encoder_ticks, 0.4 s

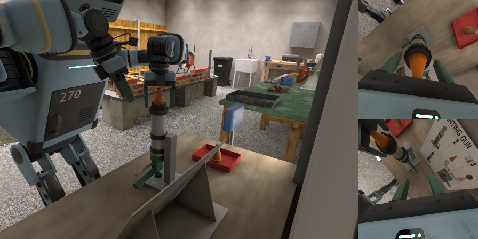R joints 135 48 -88 127 -79 72 -153, 416 -108 400, 24 35 -90, 82 -58 -1, 50. L joints 122 27 -84 111 -81 96 -150, 424 77 332, 0 -1 -100, 82 58 0, 84. Torso joints 426. Base. Camera 815 -638 558, -37 87 -33, 91 41 4
3587,2591,1048,3492,1146,2871,308,50,3432,2360,1093,3311,1129,3140,336,84,426,0,0,2048

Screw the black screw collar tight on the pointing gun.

3587,2591,1048,3492,1146,2871,308,50,3472,2353,1130,3286,1180,3183,331,84,426,0,0,2048
